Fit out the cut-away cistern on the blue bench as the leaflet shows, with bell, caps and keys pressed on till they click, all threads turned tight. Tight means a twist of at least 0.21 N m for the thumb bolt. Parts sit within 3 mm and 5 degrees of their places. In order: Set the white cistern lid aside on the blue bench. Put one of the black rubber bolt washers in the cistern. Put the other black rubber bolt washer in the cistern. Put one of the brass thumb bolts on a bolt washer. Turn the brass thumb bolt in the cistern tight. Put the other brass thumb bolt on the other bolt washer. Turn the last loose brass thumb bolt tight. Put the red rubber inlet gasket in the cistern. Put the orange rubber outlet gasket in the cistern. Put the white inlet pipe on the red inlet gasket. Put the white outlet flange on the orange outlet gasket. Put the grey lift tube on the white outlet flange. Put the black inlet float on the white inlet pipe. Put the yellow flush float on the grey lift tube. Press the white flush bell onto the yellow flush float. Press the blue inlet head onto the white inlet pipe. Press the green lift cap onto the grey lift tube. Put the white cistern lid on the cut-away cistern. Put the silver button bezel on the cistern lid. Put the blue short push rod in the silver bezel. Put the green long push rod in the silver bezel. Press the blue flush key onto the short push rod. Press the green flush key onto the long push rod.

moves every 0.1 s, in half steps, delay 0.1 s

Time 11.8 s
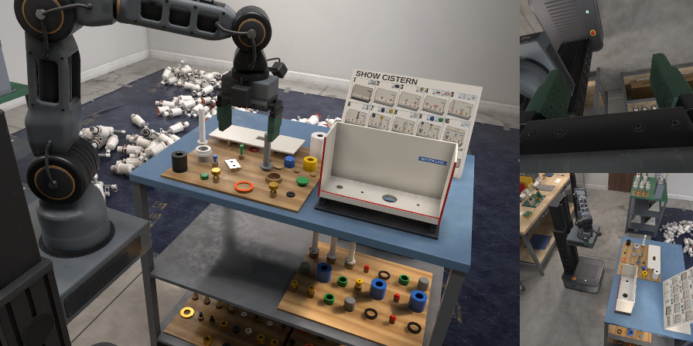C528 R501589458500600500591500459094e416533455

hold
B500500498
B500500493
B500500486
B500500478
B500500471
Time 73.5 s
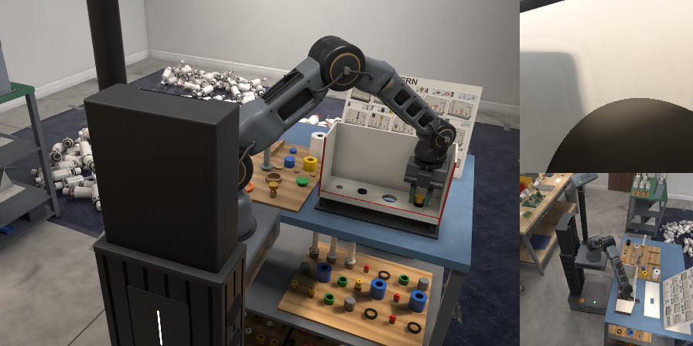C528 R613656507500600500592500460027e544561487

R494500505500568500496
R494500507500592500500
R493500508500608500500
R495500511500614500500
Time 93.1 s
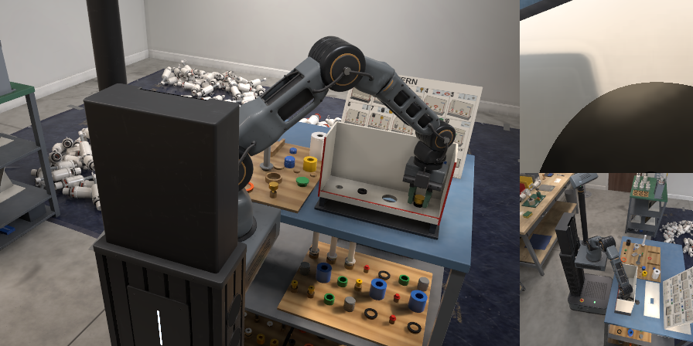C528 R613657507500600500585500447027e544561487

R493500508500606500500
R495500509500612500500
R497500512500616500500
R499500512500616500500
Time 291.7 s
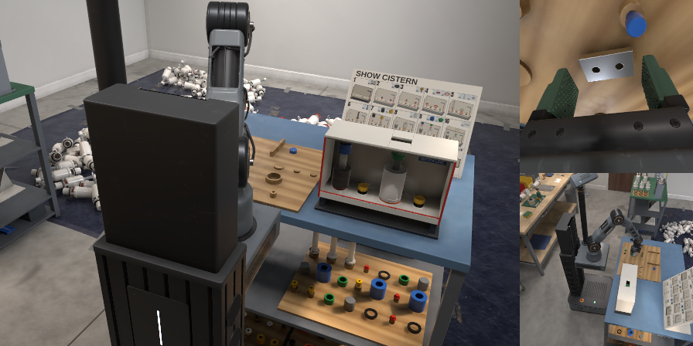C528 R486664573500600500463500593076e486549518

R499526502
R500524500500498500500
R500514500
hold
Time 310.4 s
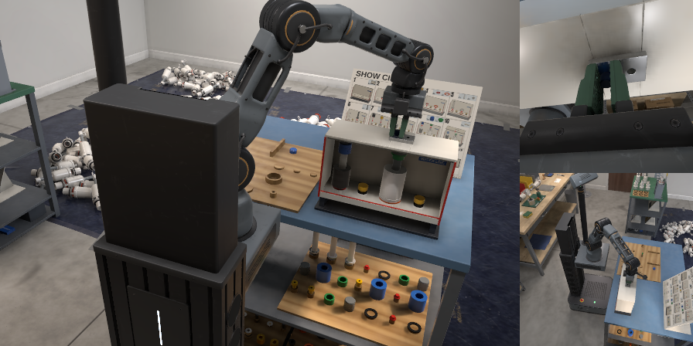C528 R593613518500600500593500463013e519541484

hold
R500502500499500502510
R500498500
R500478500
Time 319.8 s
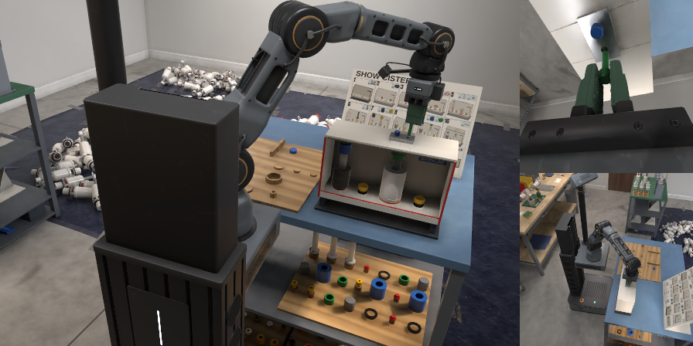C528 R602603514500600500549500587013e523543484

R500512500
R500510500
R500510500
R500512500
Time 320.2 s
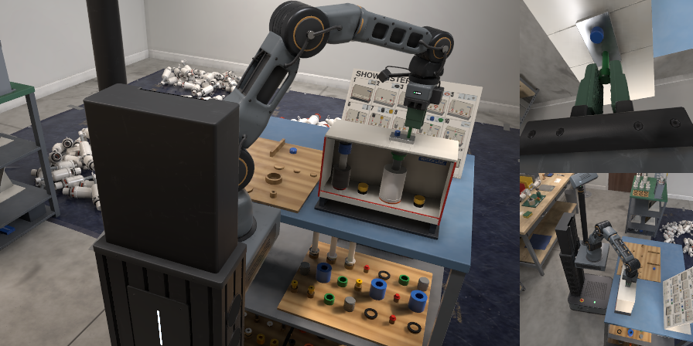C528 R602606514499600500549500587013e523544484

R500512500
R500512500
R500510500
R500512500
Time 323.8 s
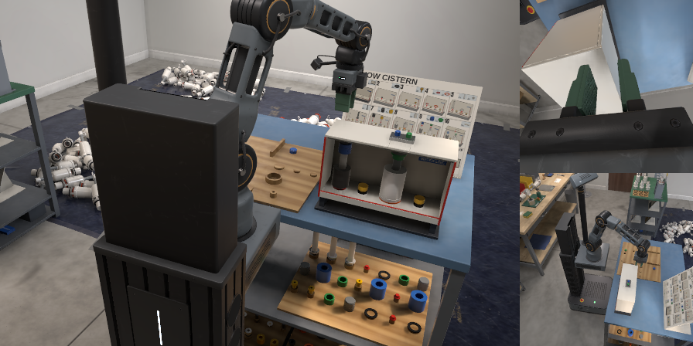C528 R562609548501600500547500588033e505537488

R451556581
R462564580
R469568578500498500500
R471570577
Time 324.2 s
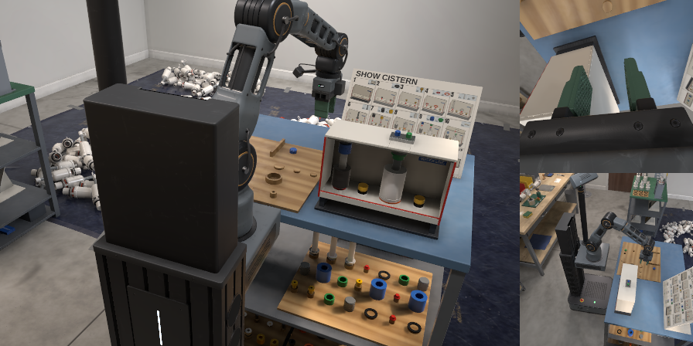C528 R552620565500600500546500589041e506541497

R473570578
R472570579502498501500
R472570579
R470570579
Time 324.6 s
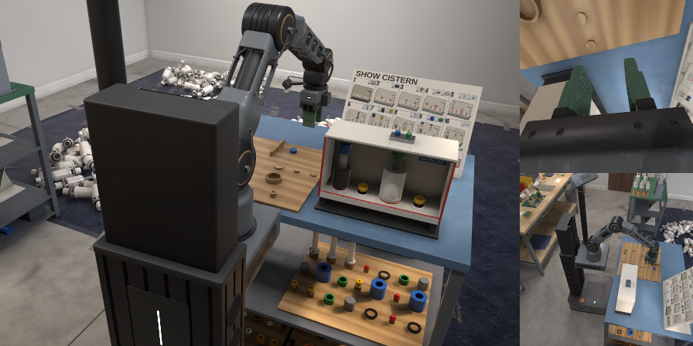C528 R546635581500600500545500589041e509549511

R470572579
R471570577
R474574574500498500500
R476578568
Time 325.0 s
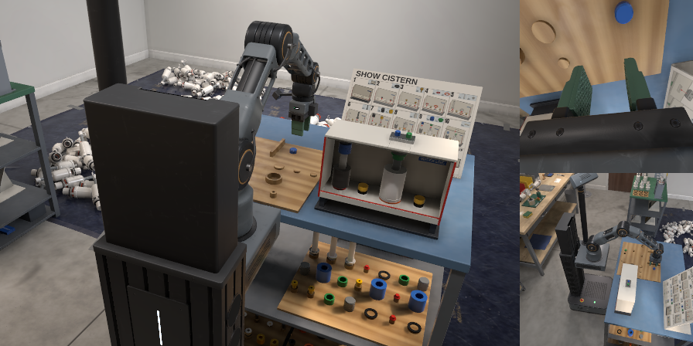C528 R539649597500600500545500589041e510561525

R483574549
R492562527
R499542510
hold
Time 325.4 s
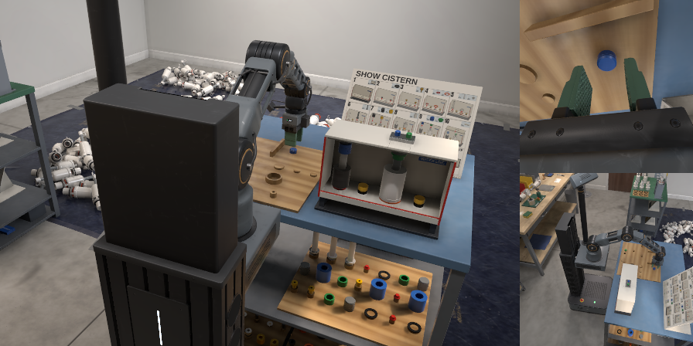C528 R536664606500600499544501590041e510574535

hold
hold
hold
R502514499502500501500
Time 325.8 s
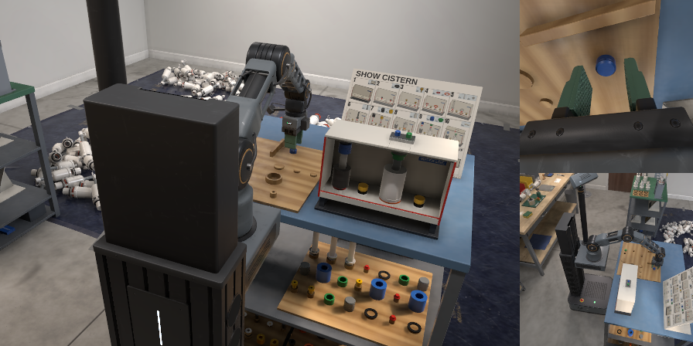C528 R536665606500600500544500590041e510575535

R503526497
R503532497
R501528498
R501516498
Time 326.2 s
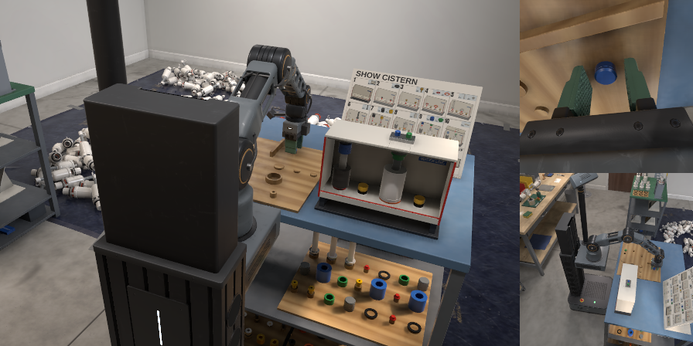C528 R536670605500600500544500590041e511577536

R500506500
hold
R500500500500498500472
hold
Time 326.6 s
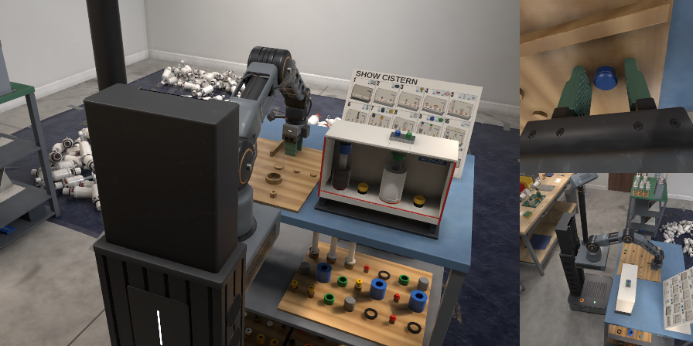C528 R536671605500600500544500590041e511578536

R500500500500500500500
R500500500
hold
hold
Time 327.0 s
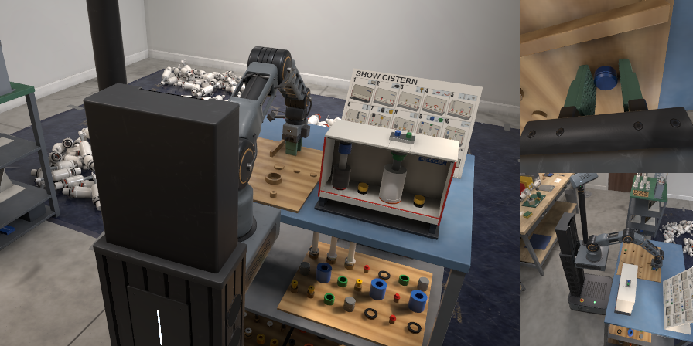C528 R536671605500600500544500590026e511578536

hold
hold
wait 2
R500478500
R502452494
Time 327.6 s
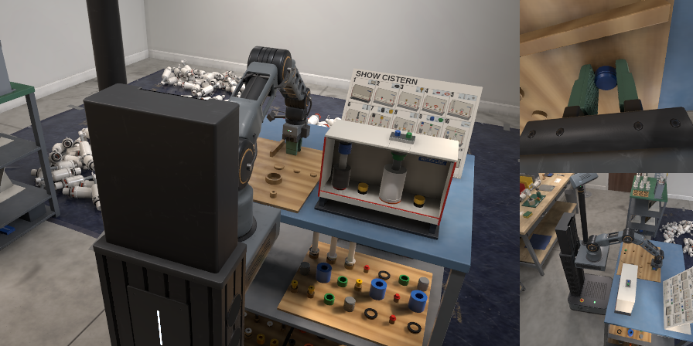C528 R536671605500600500544500590024e511578536

R508428471
R518422445
R524416432500498500500
R526416426
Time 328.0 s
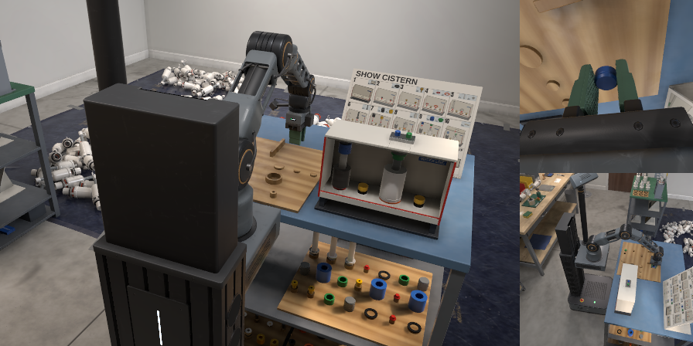C528 R539656598500600501544499590024e510568530

R525418424
R525418424
R526416424498498501500
R526418426
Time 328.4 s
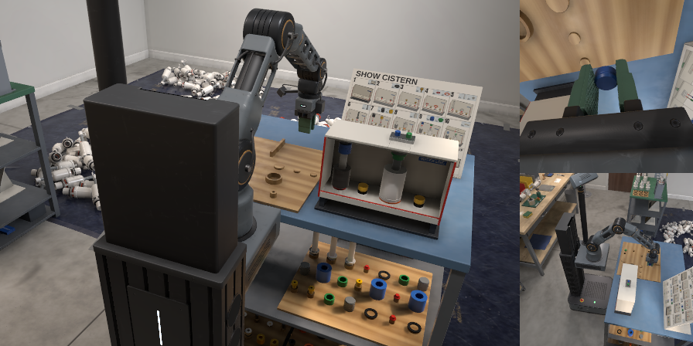C528 R544639583500600501543499590024e509552516

R524418426
R524418426
R526416424498498499500
R528418425
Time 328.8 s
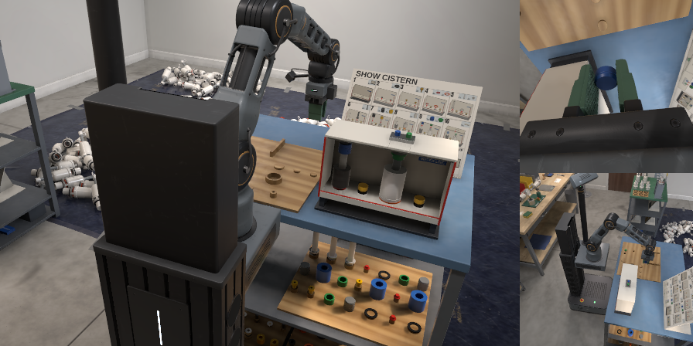C528 R549622567500600501542499591024e507543502

R535426423
R544434421
R555448418500498500500
R568462418
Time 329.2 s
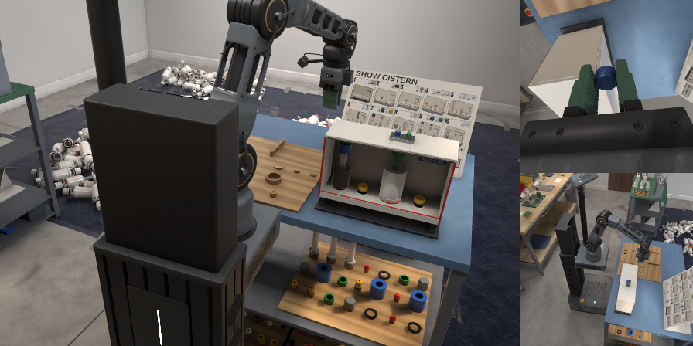C528 R557607551500600501541499591024e503537490

R578480421498498499500
R585490425498498499500
R586498427498498499500
R589500426498498499500
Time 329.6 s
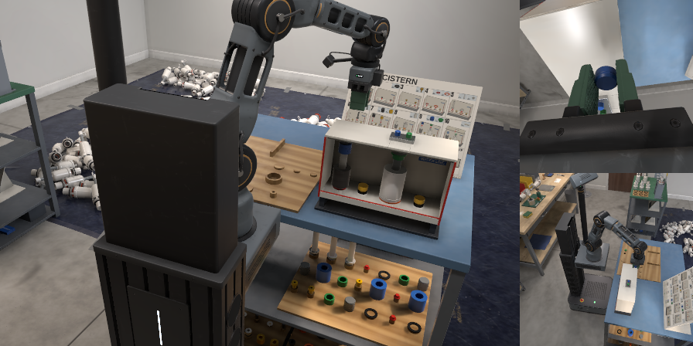C528 R573603535500600501539499592024e505537485

R588500428500498500500
R583502431500498500500
R559514449
R536526471
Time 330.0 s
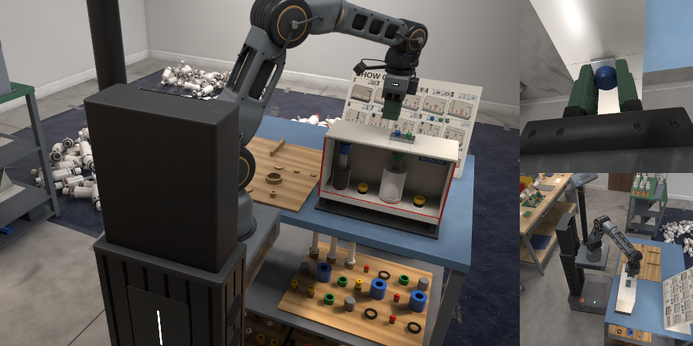C528 R591603520500600501538500593024e514539484

R514522489
hold
hold
R500500500
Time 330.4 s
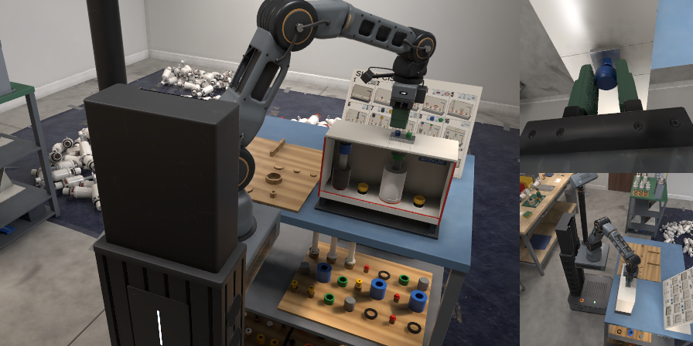C528 R593606518500600500538500593024e517540483

hold
R502504501
R502508501
R504512499
R504512499
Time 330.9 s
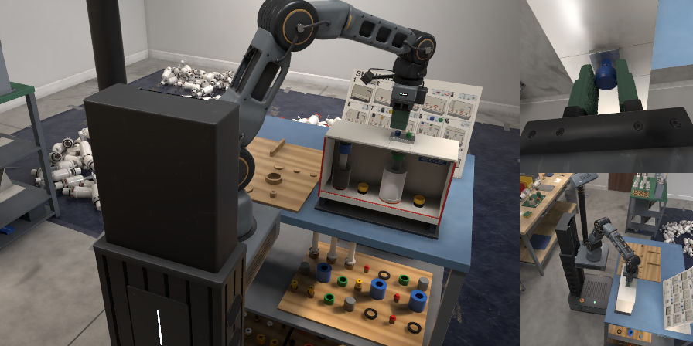C528 R594608518500600500538500593024e518541484

R502510499
R501510498
R501510498
R500512500
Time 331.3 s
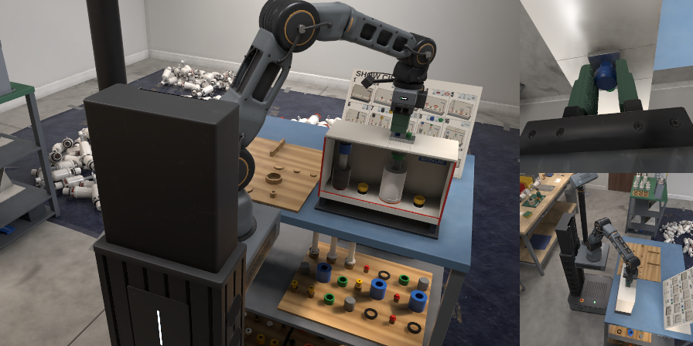C528 R594610518500600500538500593024e518541484

R500510500
R500512500
R502514501
R502518501
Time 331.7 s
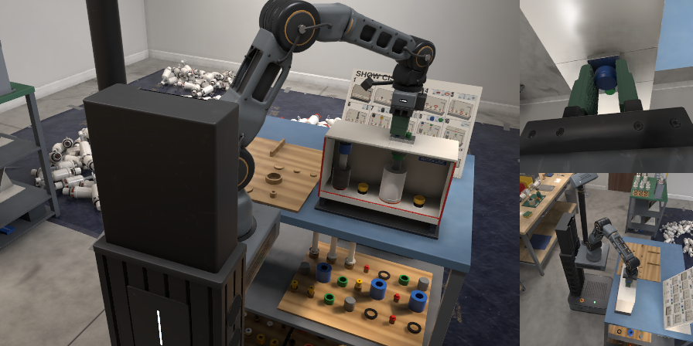C528 R594611518500600500538499593024e519541484

R502522501
R500524500
R500524500
R500522500
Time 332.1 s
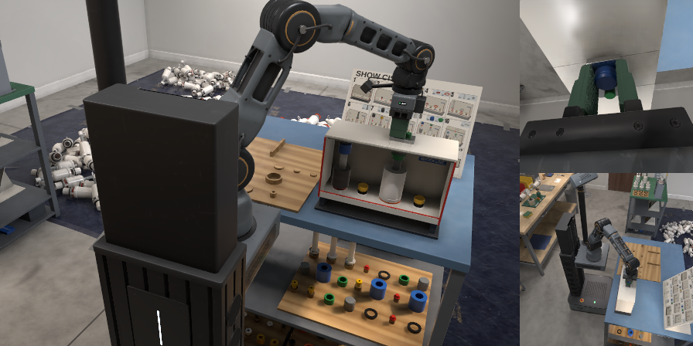C528 R594613518501600501538499593024e519541484

R502500501500500500500
hold
hold
R500502500
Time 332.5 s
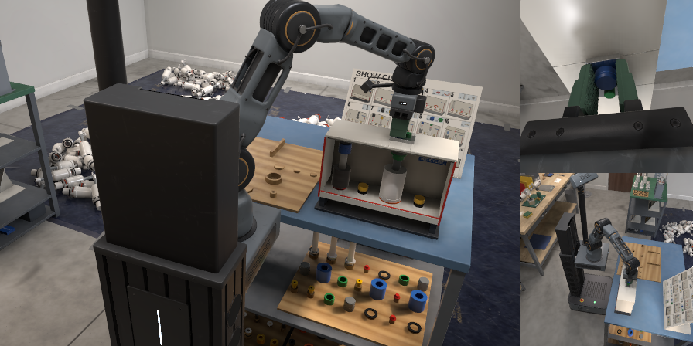C528 R594613518501600501538499593024e519541484

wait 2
R500502500499498502510
R500496500499498502509
R500478500
R493458502
